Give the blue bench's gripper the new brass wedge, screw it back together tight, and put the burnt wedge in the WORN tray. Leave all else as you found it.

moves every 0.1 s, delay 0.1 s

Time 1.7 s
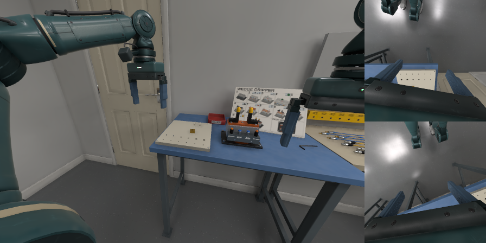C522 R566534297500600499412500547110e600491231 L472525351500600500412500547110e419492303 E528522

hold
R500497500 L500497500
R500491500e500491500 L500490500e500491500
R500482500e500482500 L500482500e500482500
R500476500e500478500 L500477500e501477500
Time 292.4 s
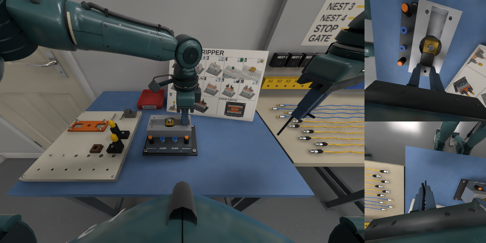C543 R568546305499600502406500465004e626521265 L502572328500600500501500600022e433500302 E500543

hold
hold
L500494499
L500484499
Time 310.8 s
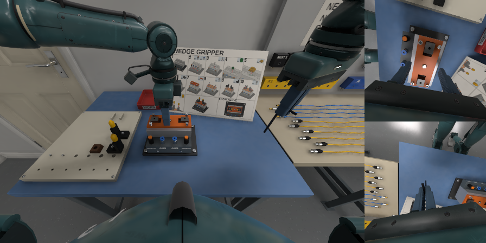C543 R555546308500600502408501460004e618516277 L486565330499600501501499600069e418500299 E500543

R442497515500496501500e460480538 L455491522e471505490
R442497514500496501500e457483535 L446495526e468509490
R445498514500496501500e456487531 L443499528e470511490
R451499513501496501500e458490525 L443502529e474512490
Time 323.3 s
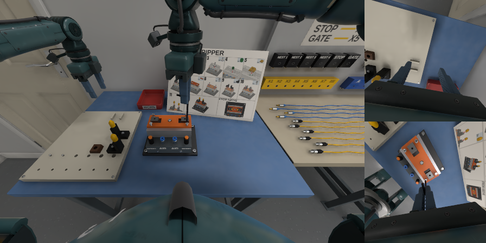C543 R502548323502600499515500599004e572498299 L410566368499600500501500600069e397515294 E500543

R501500496500445499500
R502500497500444500500
R502500497500444500500e506510504
R503500497500445500500
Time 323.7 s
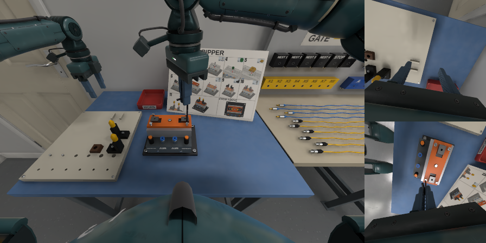C543 R502548321502600502437500577004e573503302 L410566368499600500501500600069e397514294 E500543

R503500498500445499500
R503501499500445499500
R503500500500445500500e505512504
R504500500500448500500
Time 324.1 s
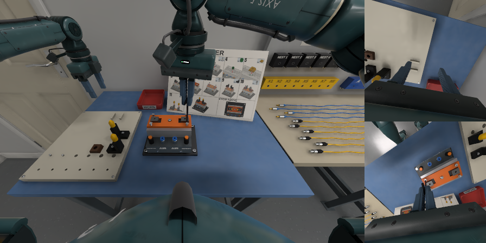C543 R504548321500600503400500505004e576509304 L410566368499600500501500600069e397514294 E500543

R503500500500467499500
hold
R499500500500498500500
hold
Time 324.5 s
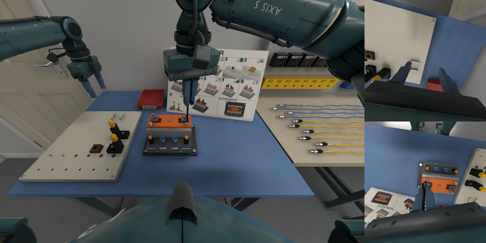C543 R505548321500600503406501466004e576511305 L410566368499600500501500600069e397514294 E500543

hold
R501503500500499500500
R501506500
R501508500500501500500
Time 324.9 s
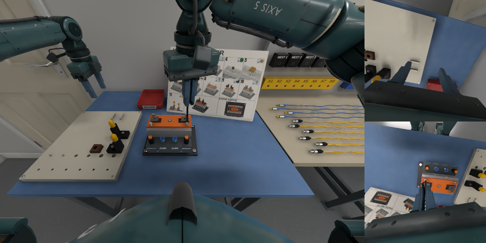C543 R505549321499600503406500465004e577511305 L410566368499600500501500600069e397514294 E500543

R500507500500507500500
R498504500500525500500
R497504500500544500500e497490497
R496504501500554500500e496487496
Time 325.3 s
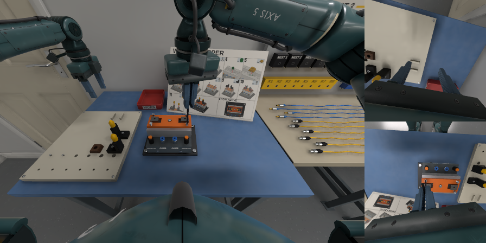C543 R504550321500600503400500490004e576509304 L410566368499600501501499600069e397514294 E500543

R496504502500556501500e495488496
R497504503500556501500e495489496
R497504503500556500500e495490496
R498504504500556500500e495490496
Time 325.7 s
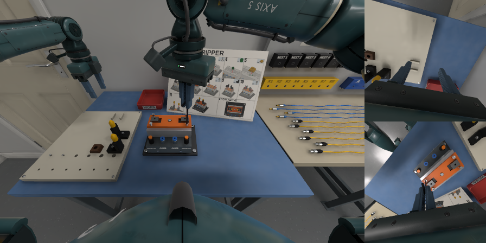C543 R503550321502600502425500566004e574504302 L410566368499600501501499600069e397515294 E500543

R499504504500556500500e496489495
R500504504500556500500e496489495
R500504504500556500500e497490495
R501503504500556500500e497490495
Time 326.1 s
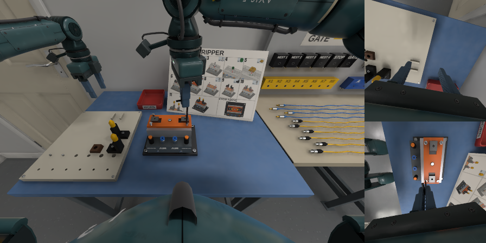C543 R502550323502600500499500600004e572499300 L410566368499600501501499600069e397514294 E500543

R502503504500556500500e498489494
R503503504499556500500e499489493
R504503503499556500500e499489492
R504503502500556499500e499488491
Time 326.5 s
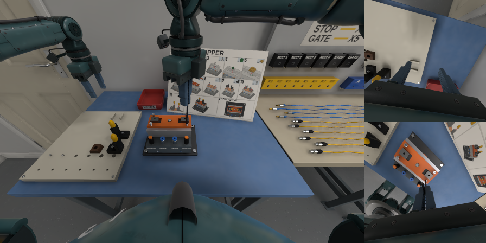C543 R503550324501600498573501568004e572494297 L410566368499600501501500600069e397515294 E500543

R504503501500556499500e499487491
R504503500499556499500e499486490
R504503499499556500500e499486489
R504503498499556500500e499485488
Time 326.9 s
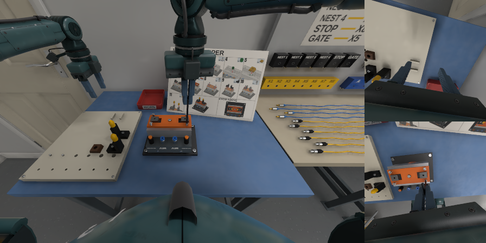C543 R504550325499600497600501492004e572488292 L410566368499600501502499600069e397514294 E500543

R504503498499556500500e498485487
R503503497499556500500e495484486
R503501497500556500500
R502500497500555500500
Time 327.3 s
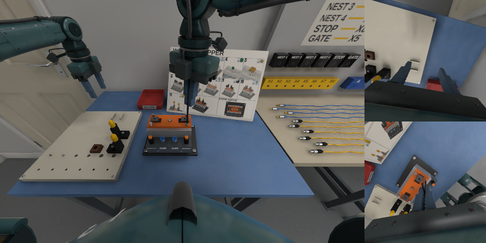C543 R506551324497600498560501420004e571481286 L410566368499600500501500600069e397514294 E500543

R501500497499555499500
R500500497499555499500
R500499497500547499500
R500494499500509500500
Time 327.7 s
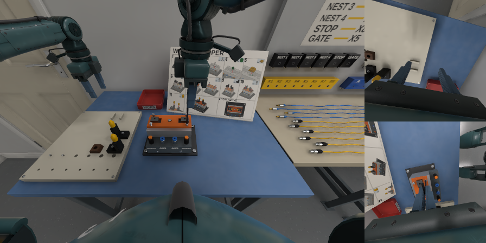C543 R506551323497600500483500401004e565475279 L410566368499600500501500600069e397515294 E500543

R501488502500468500500
R501491503500448500500
R500497503500444499500
R498500504500445499500e506516516
